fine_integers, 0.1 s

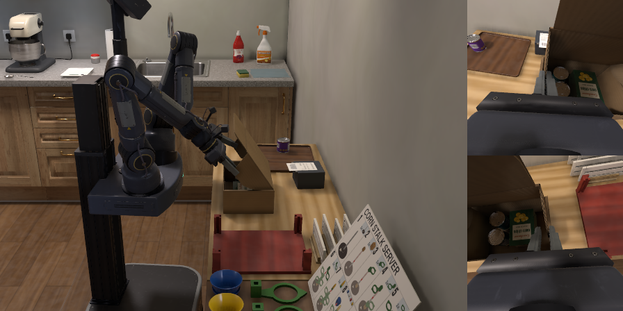R 413 -202 170, 68 5 -73, 5 -100 -2, 16. L 394 45 171, 88 9 -47, 11 -99 2, 2. Base. Camera 527 -1899 938, -6 92 -39, 100 7 0
41333,-20201,16967,-28908,-647,-11319,1592,39422,4537,17091,-26561,-1686,-15924,183,0,0,0

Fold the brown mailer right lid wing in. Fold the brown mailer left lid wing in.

41269,-20169,16964,-28937,-665,-11245,1583,39419,4563,16790,-26772,-1617,-15621,0,10,12,1
